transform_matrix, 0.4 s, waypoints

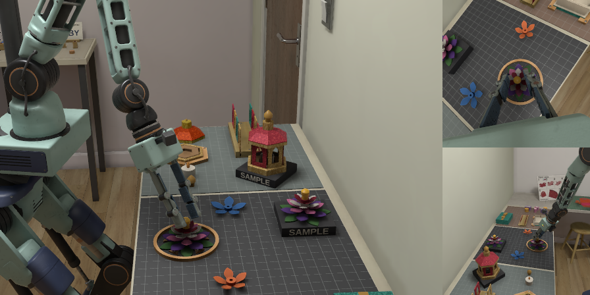R 455 -224 75, 45 -23 -86, -47 -88 -1, 39. Camera 694 -1283 716, -14 90 -41, 99 15 -1
matrix: 0.763 -0.466 0.447 0.455 -0.407 -0.885 -0.228 -0.224 0.502 -0.008 -0.865 0.075; gripper: 0.039

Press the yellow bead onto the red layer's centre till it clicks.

matrix: 0.763 -0.467 0.448 0.448 -0.407 -0.884 -0.229 -0.220 0.503 -0.008 -0.864 0.113; gripper: 0.080
